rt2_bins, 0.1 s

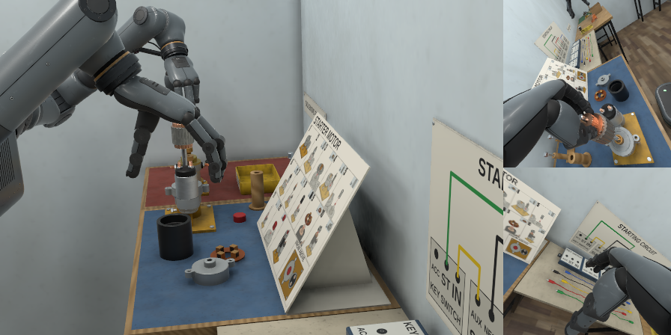R 503 -219 1186, 0 0 -100, 100 0 0, 96, tips 17 -13 122, 29 106 123, 6 107 125, -18 107 121. L 397 426 1113, 0 -2 -100, -48 88 -1, 18, tips 16 -29 123, 25 -64 125, 6 -64 125, -14 -43 56. Base. Camera 675 -1080 1461, -7 95 -31, 100 6 -5

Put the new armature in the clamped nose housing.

0 128 128 128 128 128 128 0 128 128 128 128 128 128 128 128 128 128 128 128 128 128 123 128 128 128 246 129 128 128 128 128 128 128 128 128 128 128 128 128 128 128
